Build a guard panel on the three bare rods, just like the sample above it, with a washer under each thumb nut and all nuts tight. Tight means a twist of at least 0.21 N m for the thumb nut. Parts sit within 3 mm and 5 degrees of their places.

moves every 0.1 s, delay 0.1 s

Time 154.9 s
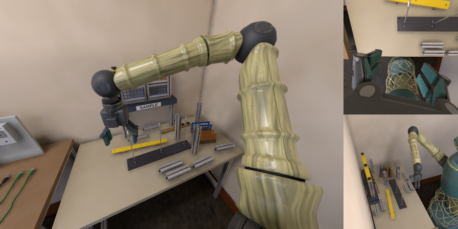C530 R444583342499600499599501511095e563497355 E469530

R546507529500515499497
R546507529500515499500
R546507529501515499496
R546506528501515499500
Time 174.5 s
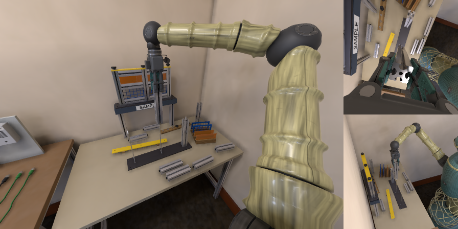C530 R477544398500600500538500408038e586499347 E469530

R499498499
R499499499
R500501499
R501504499
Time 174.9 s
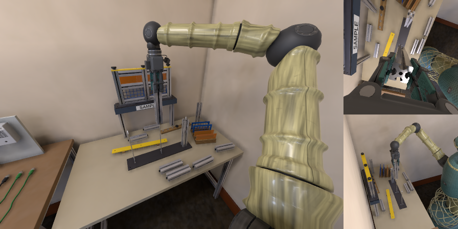C530 R477544398500600500538500408038e586499348 E469530

R501506499
R500506499
R499503499
hold
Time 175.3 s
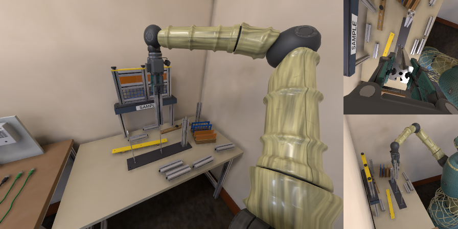C530 R478548398500600500538499408038e587500348 E469530

hold
R500509499
R500523499
R500536500500499500500
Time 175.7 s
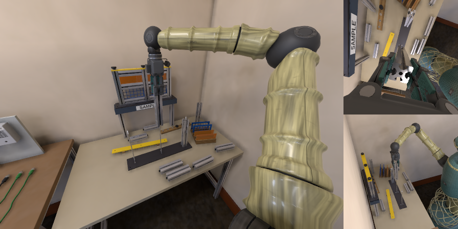C530 R478550398500600500538500408038e587501349 E469530

R499542500
R500546499
R500547499
R500546499
